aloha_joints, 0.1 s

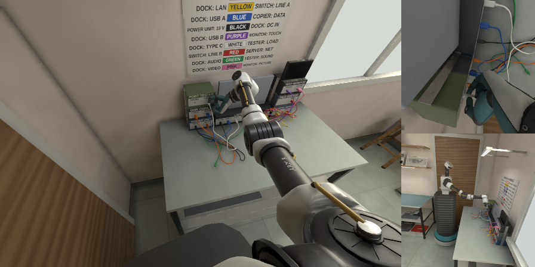R joints 58 23 40 58 -84 113, 687 -313 1002, 60 80 -8, -10 -2 -99, 0, tips 12 37 106, 18 55 109, 6 44 64, -10 42 57, -22 41 52. Torso joints 396. Base. Head -21 47. Camera 72 -34 1498, 63 -25 -74, -37 -93 0
[1.017, 0.402, 0.694, 1.019, -1.469, 1.966, 0.00, 0.012, 0.037, 0.106, 0.018, 0.055, 0.109, 0.006, 0.044, 0.064, -0.010, 0.042, 0.057, -0.022, 0.041, 0.052, 0.396, 0.000, 0.000, 0.000, -0.375, 0.813]

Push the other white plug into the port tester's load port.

[0.993, 0.405, 0.737, 1.027, -1.477, 1.987, 0.03, 0.017, 0.032, 0.108, 0.018, 0.062, 0.108, 0.006, 0.043, 0.073, -0.010, 0.041, 0.062, -0.021, 0.039, 0.059, 0.396, 0.000, 0.000, 0.000, -0.377, 0.813]
